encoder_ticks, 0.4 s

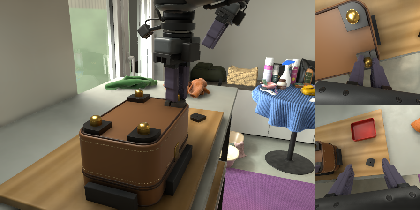R joints 2 51 -43 125 -33 -63 -79, 364 -196 248, 47 7 -88, -10 -99 -13, 63. L joints 14 -2 -21 74 -64 -87 -129, 422 42 157, 0 0 -100, -56 -83 0, 19. Torso joints 736. Base. Camera 342 583 319, 21 -92 -33, -97 -22 0
2074,2627,1557,3469,1674,1331,1153,63,2211,2021,1805,2894,1319,1061,586,19,736,0,0,2048

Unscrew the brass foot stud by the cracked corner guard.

2075,2626,1556,3469,1675,1330,1152,63,2154,2012,1807,2955,1567,1031,905,10,736,0,0,2048
